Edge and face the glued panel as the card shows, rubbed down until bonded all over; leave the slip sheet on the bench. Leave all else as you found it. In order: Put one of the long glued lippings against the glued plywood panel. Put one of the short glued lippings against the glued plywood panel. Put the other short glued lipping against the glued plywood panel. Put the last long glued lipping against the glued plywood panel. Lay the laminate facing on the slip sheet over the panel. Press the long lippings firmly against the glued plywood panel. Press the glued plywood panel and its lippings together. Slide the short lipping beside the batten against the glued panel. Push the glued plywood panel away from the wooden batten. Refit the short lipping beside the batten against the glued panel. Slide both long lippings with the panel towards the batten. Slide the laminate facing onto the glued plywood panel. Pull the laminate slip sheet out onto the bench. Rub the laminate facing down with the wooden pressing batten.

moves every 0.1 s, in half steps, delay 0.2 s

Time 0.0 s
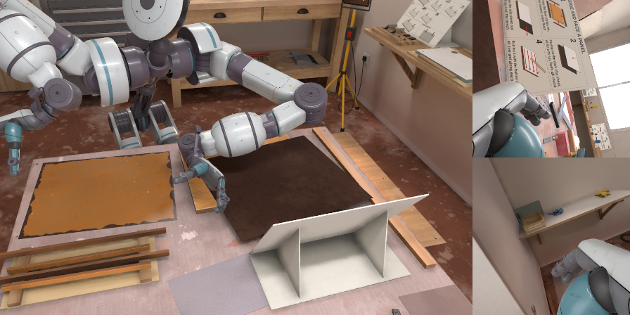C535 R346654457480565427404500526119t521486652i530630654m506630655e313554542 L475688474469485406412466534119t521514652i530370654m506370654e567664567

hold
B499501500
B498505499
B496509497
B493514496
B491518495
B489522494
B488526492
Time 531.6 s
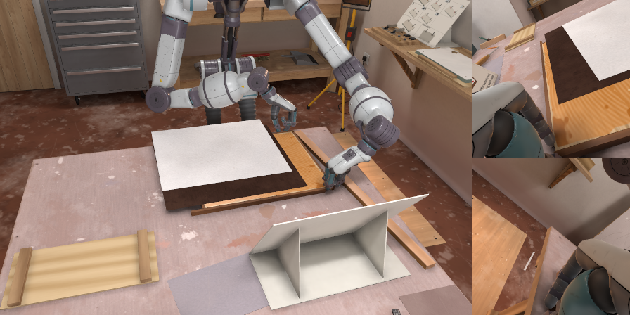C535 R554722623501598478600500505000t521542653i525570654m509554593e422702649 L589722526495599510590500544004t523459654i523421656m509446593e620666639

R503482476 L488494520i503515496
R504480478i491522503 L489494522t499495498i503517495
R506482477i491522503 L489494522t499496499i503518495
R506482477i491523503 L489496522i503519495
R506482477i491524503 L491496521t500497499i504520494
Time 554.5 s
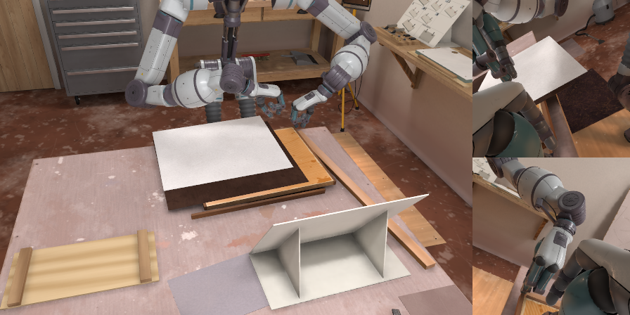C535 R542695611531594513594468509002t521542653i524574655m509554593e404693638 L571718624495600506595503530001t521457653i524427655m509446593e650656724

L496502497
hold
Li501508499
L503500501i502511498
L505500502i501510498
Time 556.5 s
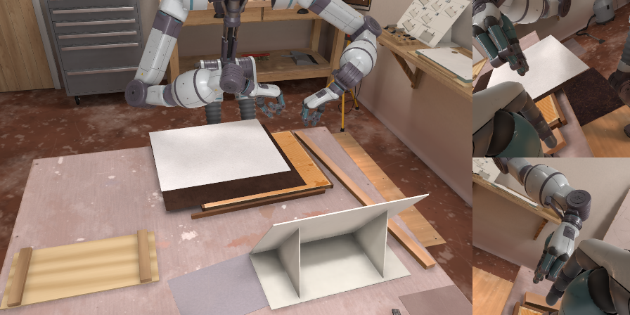C535 R542695611531594513594468509002t521542653i524574655m509554593e404693638 L583713619495600505595504530001t521458653i524426655m509446593e654650722

L516498475
L509498486
hold
hold
hold
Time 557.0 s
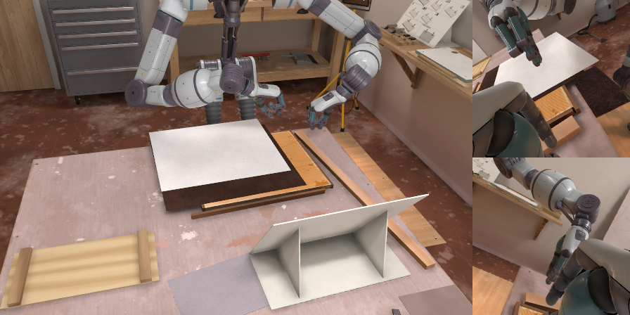C535 R542695611531594513594468509002t521542653i524574655m509554593e404693638 L587713612494600506595504530001t521458653i524426655m509446593e654652718

hold
hold
L502502499
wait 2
R503504505496500502500 L499490498
R507508512493498504500 L500478491
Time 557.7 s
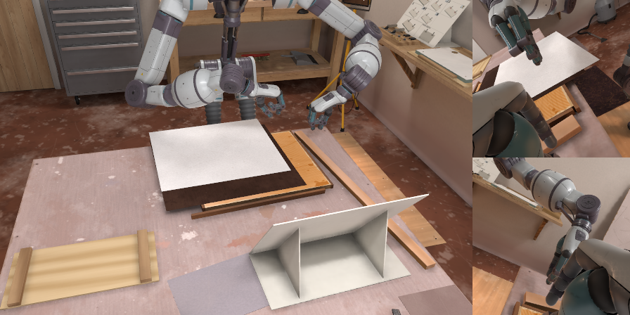C535 R542695611531594513594468510002t521542653i524574655m509554593e404693638 L587713612495600506595504530001t521458653i524426655m509446593e654652718

R513516525486498508500 L501472472
R519522535479500511500 L503474451501500502500
R522526541473500512500e528520526 L504484423
R523528542471498513500 L504494405501500502500
R521528543471498513500 L504500396502502504500
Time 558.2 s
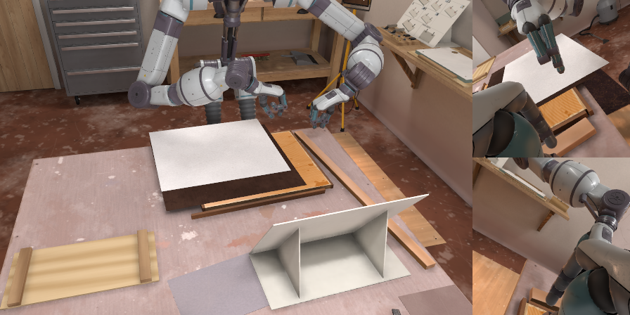C535 R546701619522597496596479515002t521542653i524574655m509554593e408696641 L588707599493600506595504530001t521458653i524426655m509446593e652656709

R520522537474498511500 L504502393
R514516526482500509500 L504502393501500502500
R508510519489500506500 L505500395501500502500
R503504510 L505500395501500502500
L503502394501500502500
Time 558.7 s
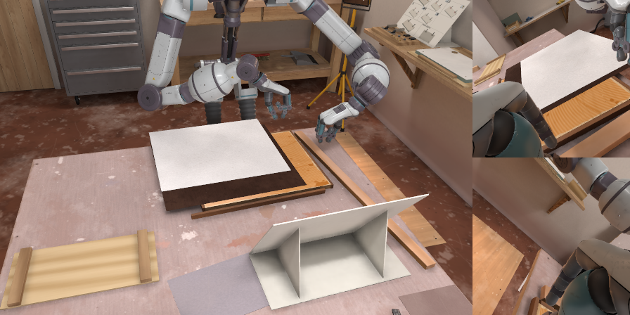C535 R549706626514597479598490518002t521542653i524574655m509554593e415700647 L589707571490599508595507529001t521458653i524426655m509446593e643666681

R500500500 L503502394
L505502395500500500500
L505502395498500501500
L505502395498500501500
L505502400500500500500
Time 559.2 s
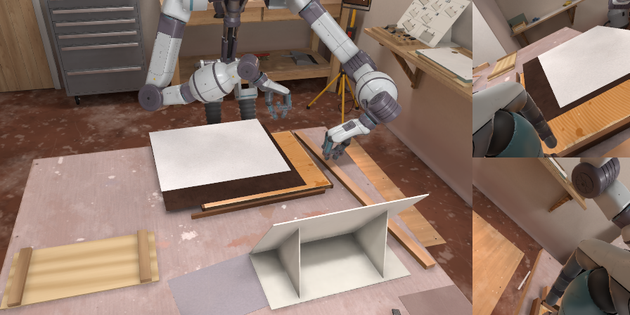C535 R549706626514597479598490519002t521542653i524574655m509554593e415700647 L590708542487599510595510528001t521458653i524426655m509446593e631665653

L504502410500500500500
L503502433498500501500
L502502458
L504502482
hold
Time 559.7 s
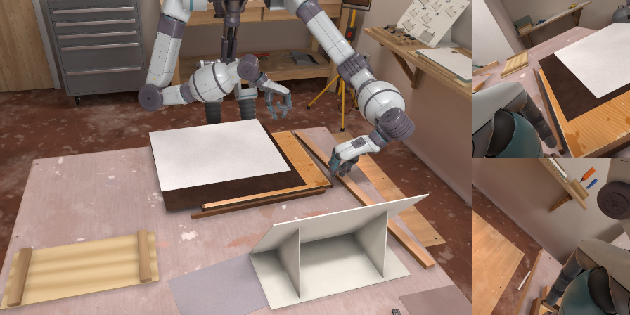C535 R549706626514597479598490519002t521542653i524574655m509554593e415700647 L590708524485598511595511528001t521458653i524426655m509446593e621659632

hold
L500500500
Lt501500500i500499500
Lt518493500i500489501m499499507
Lt547474490i501446497m498486538
Lt559454471i505421483m497434561
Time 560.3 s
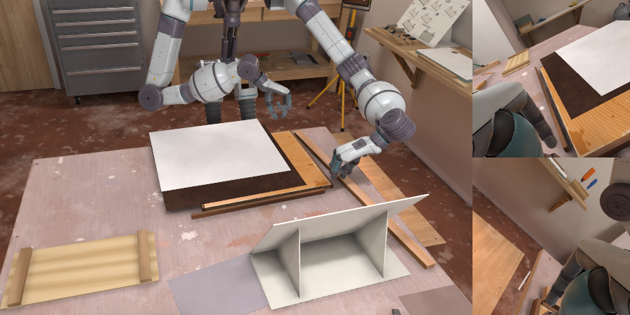C535 R549706626514597479598489519002t521542653i524574655m509554593e415700647 L591708523486599510595510528001t522457653i524425655m509446593e621659631

Lt544439453i507419468m498381535
Lt507437447i510452472m500381493
Lt491457462i509479483
Lt491481482i506492492m501486490
Lt496500501i499508508m500510507
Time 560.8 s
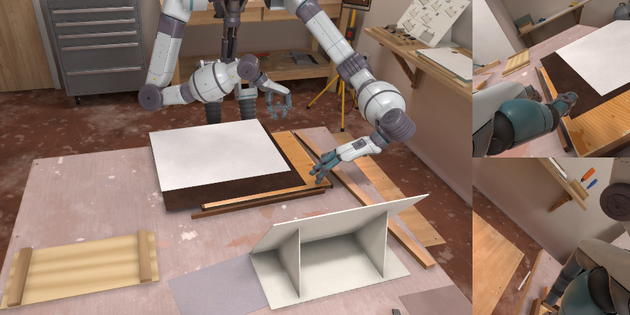C535 R549706626514597479598489519002t521542653i524574655m509554593e415700647 L590708523486599510595510528037t585385601i532331628m506323638e621659632

Lt498517513i490545529m499558525
Lt487535518i488587533m500607500
Lt472549511i494597518m502608461
Lt460551496i499566502m503569443
Lt470537492i502529496
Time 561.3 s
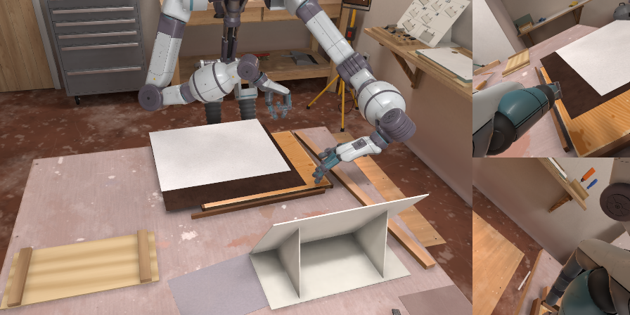C535 R549706626514597479598489519002t521542653i524574655m509554593e415700647 L591708523486599510595510528000t568397608i524389658m506403649e621659632

Lt482522493i500506498
L500500500t491506494i501504499m500501493
Ri500501500 Lt496501496i501505499m500500495
Rt518507500i499514502m500499505 Lt498500498i500504499
Rt547526490i500550498m498512537 Lt498500498i500503499
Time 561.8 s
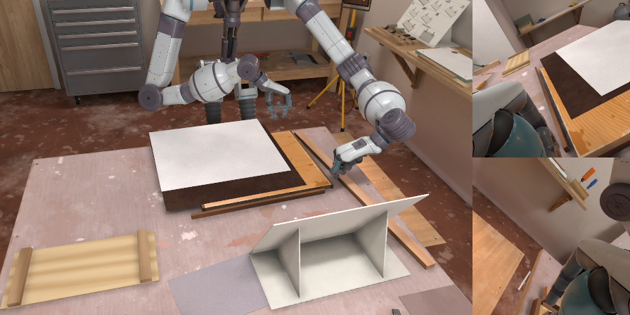C535 R549706626514597479598489519002t521542653i524574655m509554593e415700647 L591708523486599510595510528000t533445603i526437655m508445595e621659632

Rt560547472i503580482m496564562 Lt498499498
Rt544562453i512582466m495619537 Lt499499498
Rt506564447i513551471m500617498 Lt499499498
Rt490542463i510521483m502570475
Rt489518485i504507493
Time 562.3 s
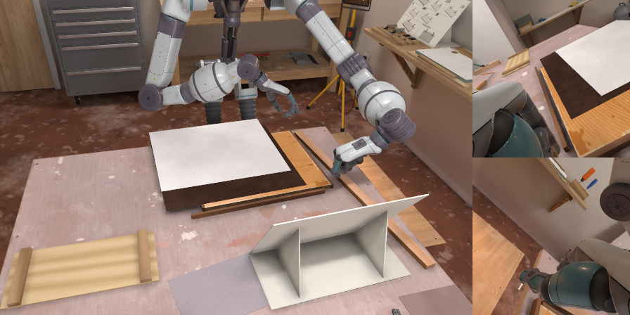C535 R549706626514597479598489519036t588596619i530662634m504642655e415700647 L591708523486599510595510528000t531446601i526440654m508445593e621659632

Rt497500501i497490509m500500499
Rt498483512i489455530m499448523
Rt487466516i488413534m500391505
Rt472451510i494407519m503384460
Rt461447496i500431502m503427444
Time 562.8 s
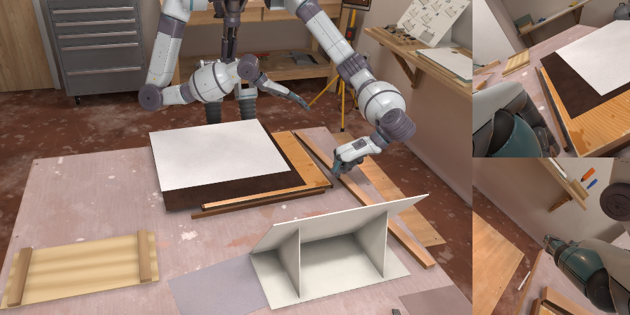C535 R549706626514597479598490519000t572610606i526631653m505628655e415700647 L591708523486599510595510528000t530445600i526440654m508445593e621659632

Rt469461492
Rt483480495i501486496m501496488
Rt492496496i501494498m500499492
R502502499t497498498i500496499 L500502500
R504508500i499503501m500500496 L497508499
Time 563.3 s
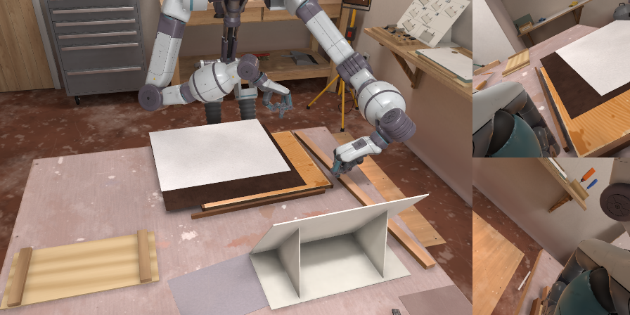C535 R549706626514597479598489519000t533557603i526562654m508554598e415700647 L591708523486599510595510528000t530445600i526440654m508445593e621659632

R505516502t498498498i500502501 L493516499
R509526500i501497499 L489526501
R513534500 L487534500
R514538501t499500499 L487538500
R514540501 L487536500
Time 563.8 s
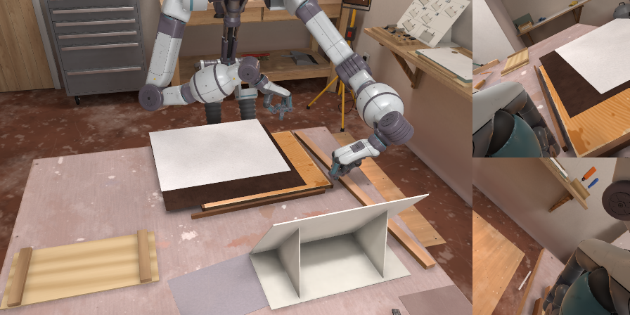C535 R551711626514597479598490519000t530555600i526560654m508554593e415700648 L588713523486599510595510528000t530445600i526440654m508445593e619661631

R513536500 L488532499
R512532501 L489526501
R507524501 L495518503
R504518498 L498514505
R503514496 L498510505
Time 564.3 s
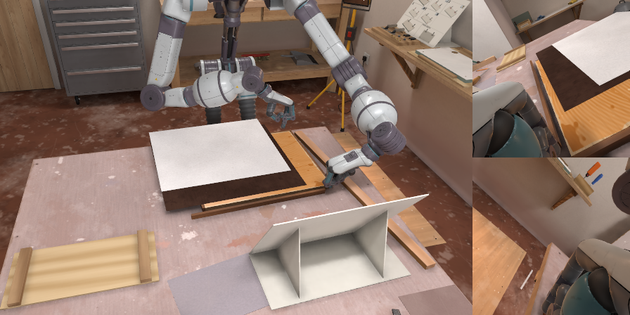C535 R555720626514597479598490518000t529555600i526560654m508554593e416701651 L586721523486599510595510528000t530445600i526440654m508445593e616663631

R503512496 L498510505
R503508496 L497506504
R503504496 L498504505
R502504495498500501500 L498502505
R501506493i499501500 L498502505
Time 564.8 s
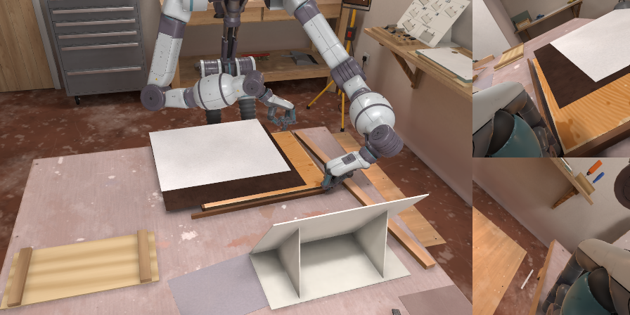C535 R556722625515597479598489519000t529555600i526559653m508554593e416701651 L585723525486599510595510528000t530445600i526440654m508445593e616665633

R501506493 L499500503
L499500503
Ri499503501
Ri499504502
hold
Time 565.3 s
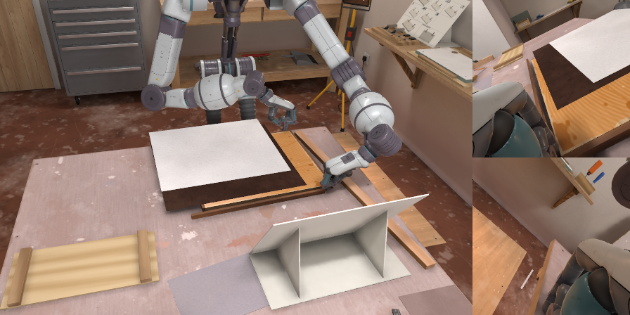C535 R556722625515597479598489519000t529555600i526558653m508554593e417701650 L585723526486599510595510528000t530445600i526440654m508445593e616665634

Ri499503501
Ri499502500
R501506488 L499502503
R500506487i499504501 L498502505i500502499
R500506484i498507502 L498504508
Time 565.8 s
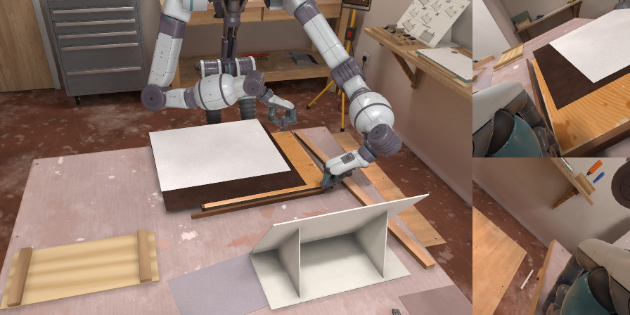C535 R556723625515597479598489519000t529555600i526558652m508554593e417701650 L585723526486599510595510528000t530445600i526439654m508445593e616665634

R500506482 L496504509503500501500i501503499
R500506479i499502501 L495506512i500501500
R501506477i498506502 L493506513i500501500
R502506474i500499500 L492506515i501504499
R500506470i499503501 L492508518
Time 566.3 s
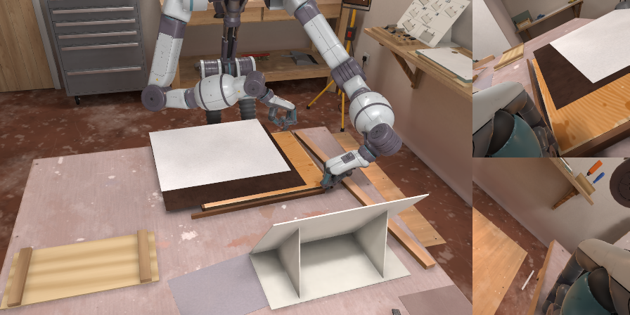C535 R557723625514597480598489519000t529555600i527556652m508554593e417701649 L585723526486599510595511529000t530445600i525438654m508445593e617665635

Ri499503501 Li501506498
Ri499501501
Li501507498
Ri499500500
R497504472i500498499 Li501507497
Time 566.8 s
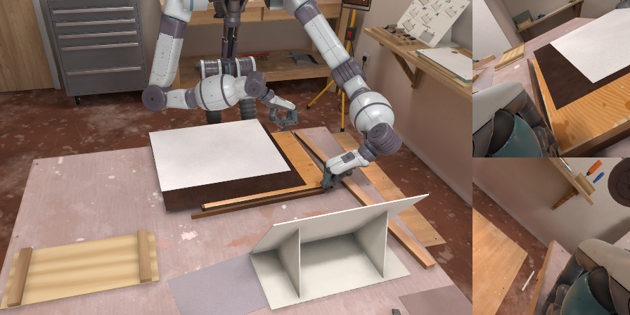C535 R557723625514597481598489519000t529554600i527554651m508554593e418701649 L585723526486599509595511529000t530445600i525438654m508445593e617666635

R497500472 L493504517i501507497
R498496471i500499500 L495500516
R500490475 L496496514i501506498
R504484478i499504502 L496492514i501507498
R505482479i499505502 L495490516i501506498
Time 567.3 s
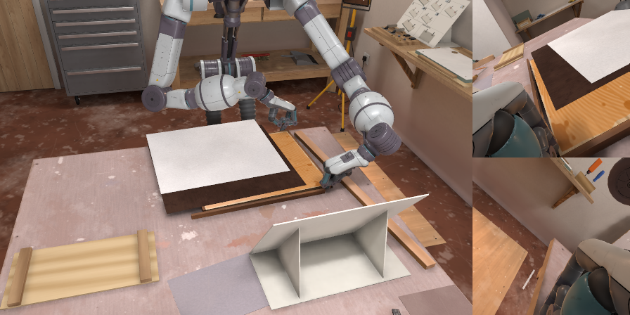C535 R557723624514597481598490518000t529554600i528547648m508554593e418702649 L585723526486599510595510529000t530446600i526439654m508445593e617666635

R505482479 L497490515i501507497
R505482479i498507503 L496492514i502509497
R503482480i498508504 L496492514
R503482480 L496492514
R506482481i498509505 L496494514i502510496
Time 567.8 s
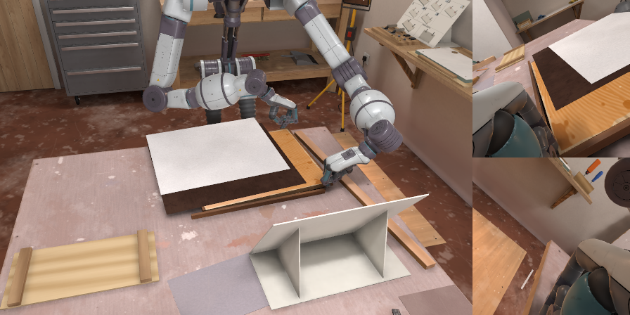C535 R557720624514597480598490518000t529554600i529546647m508554593e419702649 L585720527486599509595511529000t530445600i525438654m508445593e618665636

R506482481 L499492514i502510496
R507484483i498510505 L499492514i502510496
R507486483 Li502511496
Ri497511505
Ri497512505 Li502511496
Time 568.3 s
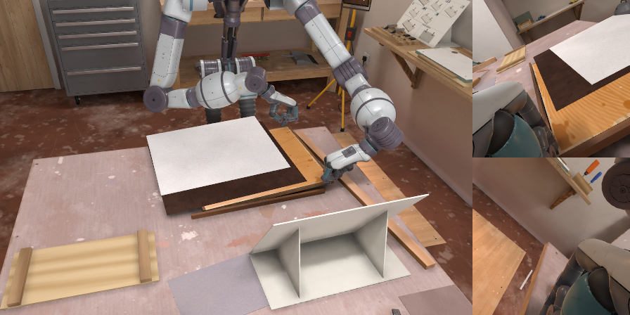C535 R557718624514597480598490518000t529553600i529546647m508554593e420702648 L585718526486599509595511529000t530445600i526439654m508445593e618665636

hold
Ri497513506
R507492483 Li502511496
R509492484 L500502516
R512492484i497513506 Li502511496
L500502516i502511496
R509494484i497514506 L500502516
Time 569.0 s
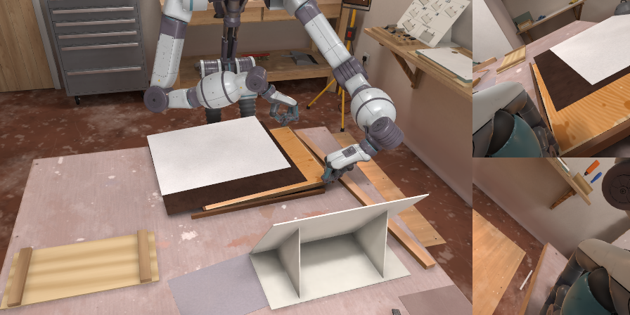C535 R558717624514597480598490518000t529554600i528546647m508554593e421702648 L586718526486599509595511529000t530446600i526441653m508445593e619665636

R511492483 L500500516
R512492484 L500500516
R512492484 L500500516i502509496
hold
hold
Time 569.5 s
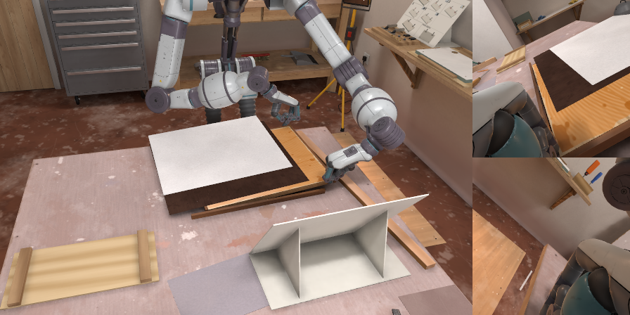C535 R560718625514597480598490518000t529554600i529546646m508554593e422702648 L587718527486599509595511529000t530446600i526442653m508445593e619664636

hold
R507494483
R509494484 Li501507497
hold
R510492485 L494500514
R510492485
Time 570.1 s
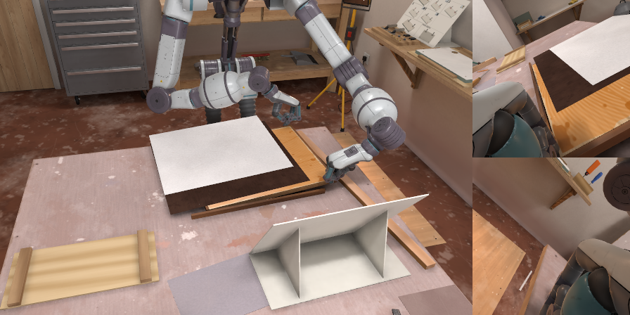C535 R560718625514597479598490518000t529554600i529545646m508554593e423702648 L587718527486599509595511529000t530445600i526442653m508445593e619664636

R512492484
R510492485
R511492487 Li501507497
R511492487i496516508e512502496 Li502508496
R511492487
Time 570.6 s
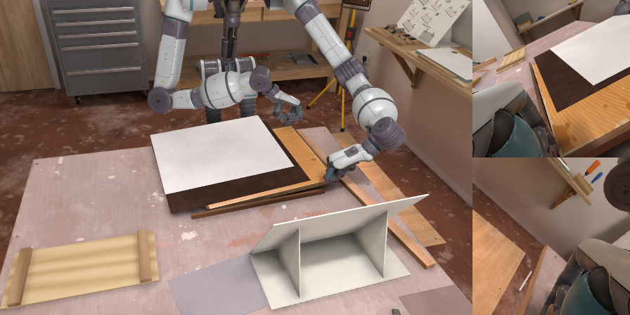C535 R562718625514597479598490518000t529554600i529544645m508554593e424703648 L587718527486599510595511529000t530445600i526444652m508445593e619664636

Li502508496
Ri496517507 Li501507497
R507494483 Li501507497
Ri496518508 Li501507497
Li501507496
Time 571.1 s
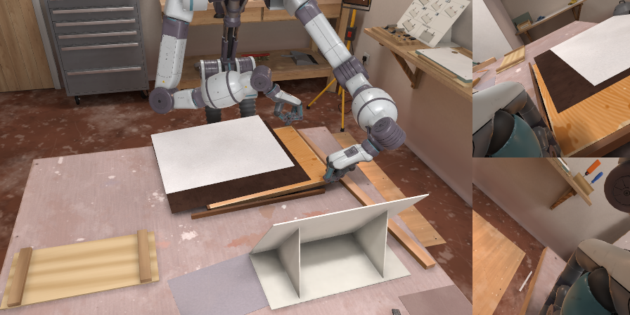C535 R562717626513597480598490518000t529554600i529544645m508554593e425703649 L587718527486599510595511529000t530445600i528447651m508445593e619664636

L492498515i501509496
R506494481 Li501510495
Li501507497
R507494483i496518508 L491500514i501507496
R508492482
R509492484 L490498515
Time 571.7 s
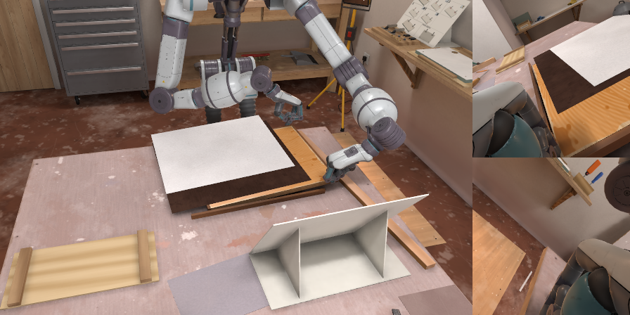C535 R562717625513597479598490518000t529554600i529545646m508554593e425703649 L587718527486599510595511528000t530446600i527448651m508445593e619664636

R509492484i496519508 L490498515i501506497
R509492484
R510492485 L490498515
hold
hold
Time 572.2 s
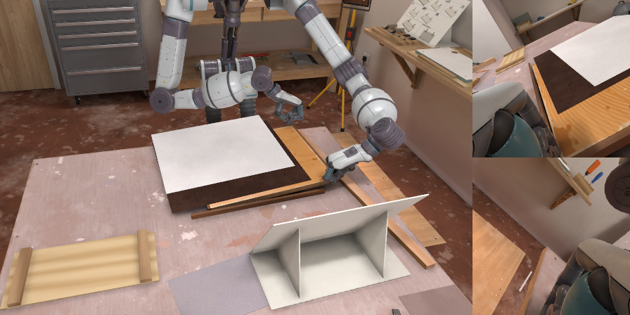C535 R563717626513597479598490518000t529554600i529545646m508554593e426703649 L586718527486599510595511528000t530445600i527449650m508445593e619664635

hold
R507494483 L491502516
R507496483 L492504515
R507496483 L492504515
R507496483 L491504516
R508496485 L491504516
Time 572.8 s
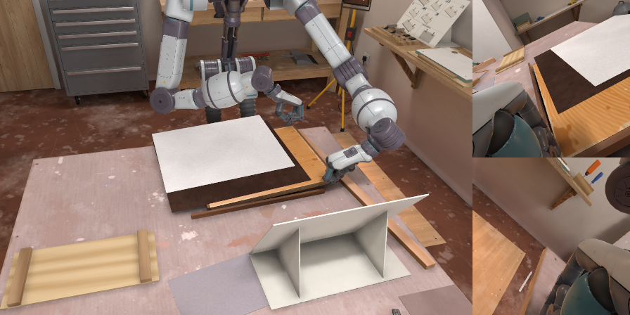C535 R563718626513597480598490518000t529554600i529545646m508554593e426703649 L586718527486599510595511528000t530445600i527449650m508445593e618664635

R508496485 L492504515
R507496483 L492504515
R507496483 L492504515
Ri496518508
L490502515
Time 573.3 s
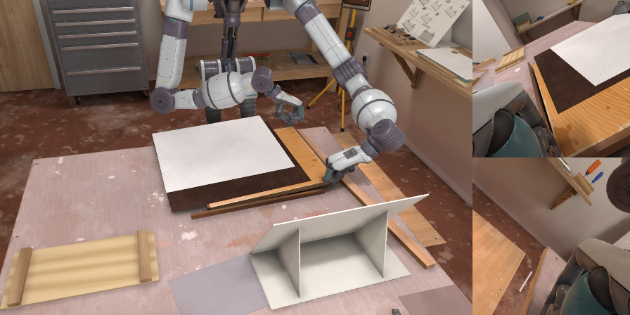C535 R563719626513597479598490518000t529554600i529545646m508554593e426703649 L586719527486599510595511528000t530445600i527449650m508445593e618665635

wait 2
R508492485 L492500515
R510492485 L493500517
R510490485i496518508
R510490485 L495500516
Ri496517508
L492500515
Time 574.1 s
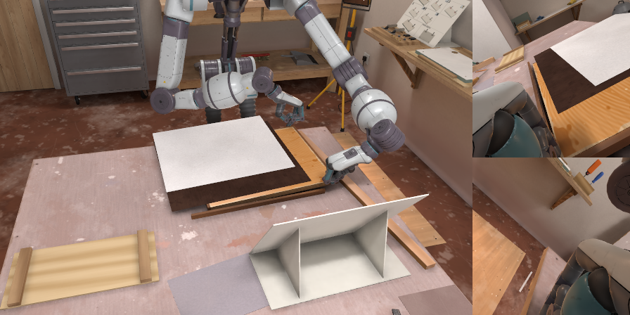C535 R564719626513597479598490518000t529554600i529545645m508554593e427704649 L587719527486599510595511528000t530445600i527449650m508445593e618665635

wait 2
R507494483 L492502515
R505496484 L492504515
R505498484i496516508 L492506515
R504498482 L492506515
R504500482 L493506517
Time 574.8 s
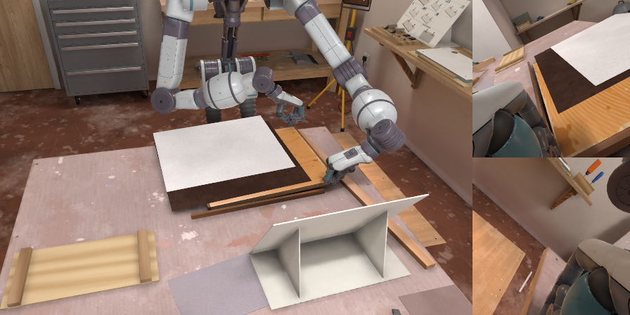C535 R564719626514597479598490518000t529554600i529545646m508554593e427704649 L587720527486599510595511528000t530445600i527449650m508445593e618665635

R502502483 L493508517
Ri496517507
hold
R504504482i496517507
Ri496517508
L494508514
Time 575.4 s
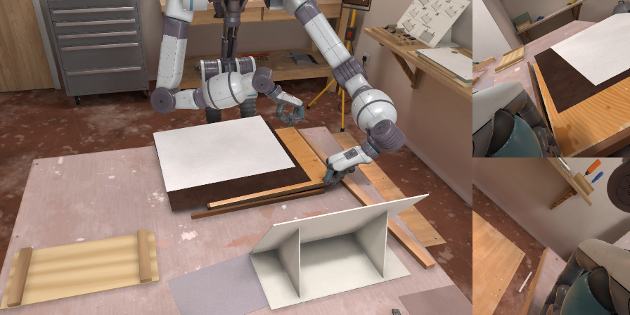C535 R564719626514597479598490518000t529554600i529545646m508554593e427704649 L587720527486599510595511528000t530445600i527449650m508445593e618665635

R500502484 L496506514
R498502488 L497506511
R495502491 L498506510
R494502494 L501504506
R495500496 L503504505
R497500499 L504504503
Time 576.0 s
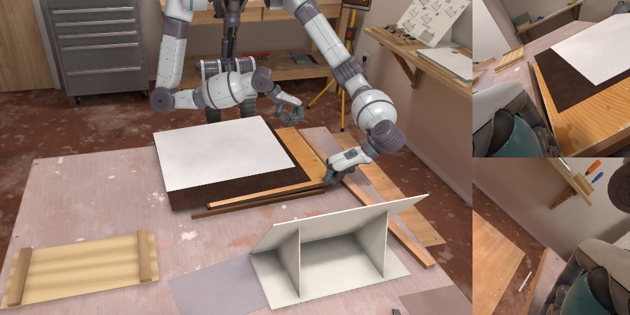C535 R563719626514597479598490518000t529554600i528550649m508554593e425703650 L587720527486598510595511528000t530445600i527449650m508445593e618664635

R496500502i498510504 L505502502
R495498503i498508503 L504502500
R494498506i498507502 L505500497
R494498506 L503498496
R496498505i500498500 L501498497i500501500
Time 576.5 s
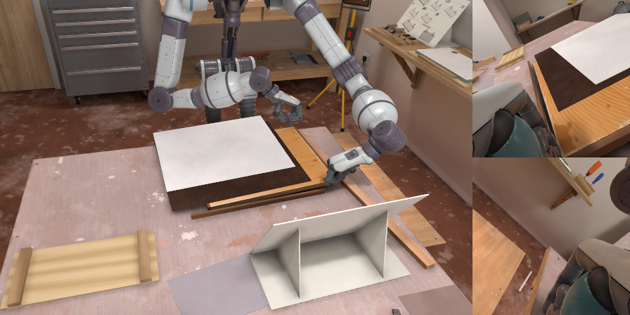C535 R561719627514597478598490518000t529554600i526560653m508554593e423703651 L588720526486598511595511528000t530446600i528451649m508445593e618664634

Ri500500501 Li499493504
Ri500498500 Li498491504
Ri500498499 Li499494503
Li500499500
R500496500 L502494499
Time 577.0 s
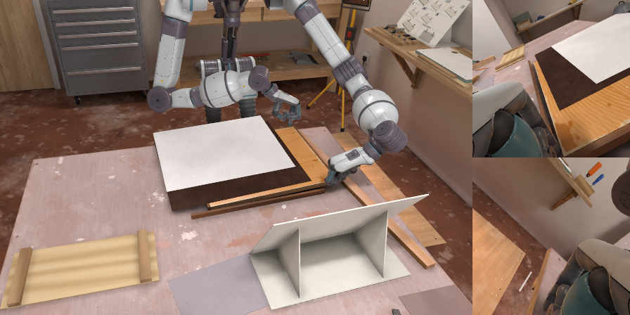C535 R561718628514597478598490519000t529554600i525562654m508554593e423703651 L588720526486598511595510528000t530446600i526441653m508445593e618664634

R500492500i500499500 L501488497
R499484503i500498500 L501480497e511490499
R499476503i500499500 L500476496
R501470502 L503470494
R499470503 L502468499
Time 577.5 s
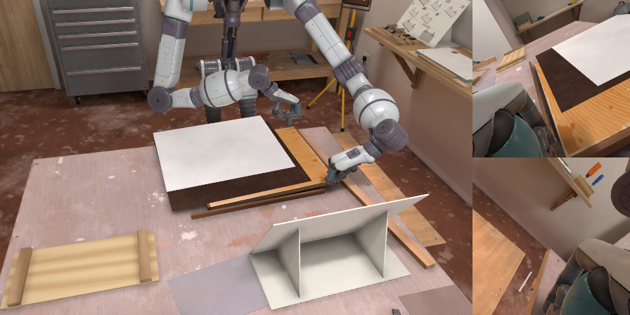C535 R561715628514597478598490519000t529554600i526559653m508554593e424703650 L588716525486598511595510528000t530445600i526441653m508445593e619662633

R495474498504500498500 L500472518499500498500
R489476492505498497500 L497476540499498498500
R482484483510496497500 L493480572498498496500
R476492476515496494500 L491484593498498496500
R472496472519496492500 L490488605498498496500
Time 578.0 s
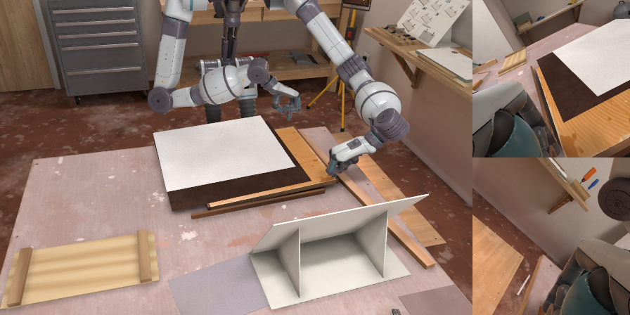C535 R559708627516597481597488519000t529554600i526560654m508554593e422702647 L588709531488599510595509529000t530445600i526441653m508445593e626664643

R470496469519496492500 L490486609498498496500
R469496467519496492500 L490486609498498496500
R467498468519496492500 L489488608499498498500
R467498468519494492500e463482486 L488490606499498498500e543490597
R468498470519494492500 L490490600
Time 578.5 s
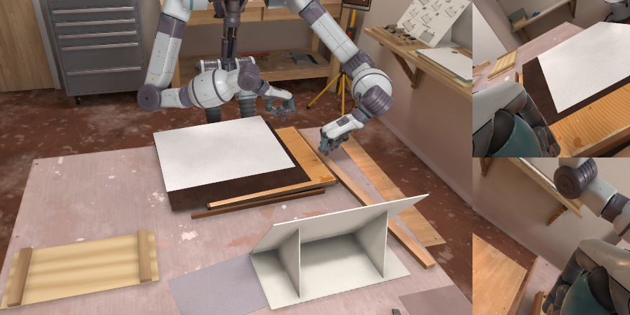C535 R551707620523597498595478521000t529554600i526560654m508554593e411697640 L586705559493600506595505531000t530445600i526441653m508445593e638668671

R471498470519496492500 L490496587500498504500
R474500473517496493500 L487502573500500509500
R480500479512498496500 L486506562499500512500
R488500486508498498500 L486506555498500513500
R494500494 L484508554499502514500
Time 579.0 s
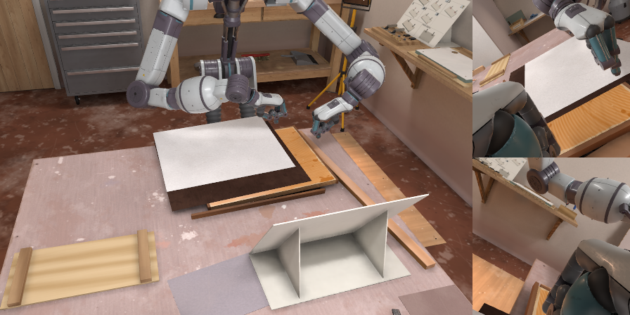C535 R544707613529595515593468521000t529554600i526560654m508554593e404693638 L582704583491599504594508532000t530445600i526441653m508445593e645665693

L485508553499500514500
L485510553498500513500
L485508553498500513500
L484508551499502514500
L484508551499502514500
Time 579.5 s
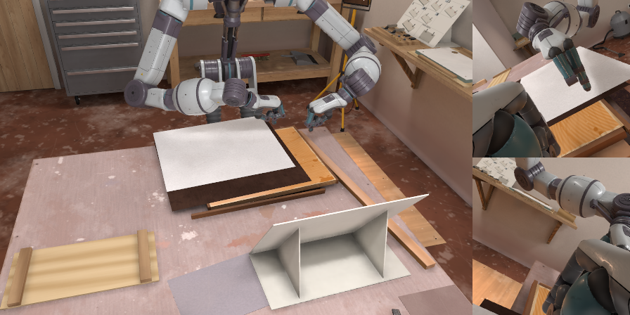C535 R542706612530594517592467521000t529554600i526560654m508554593e403692637 L577706599478597501592521532000t530445600i526441653m508445593e647663710

L486508550498500513500
L487508548497500511500
L489506535500500509500
L493504522501500506500
L497502511
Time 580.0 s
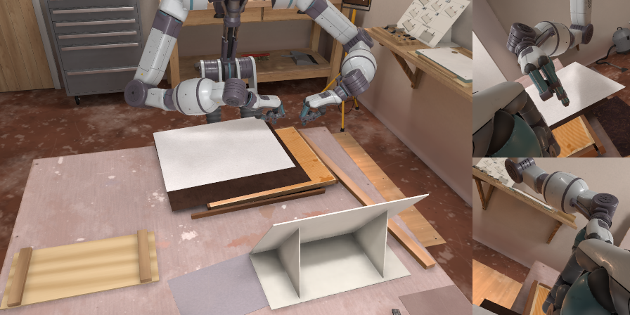C535 R542706612529594517592467521000t529554600i526560654m508554593e403692637 L573708612467595499590531531000t530445600i526441653m508445593e646661723

hold
hold
R503502501 L496502502
R507506501 L492504502
R510510502 L488506504
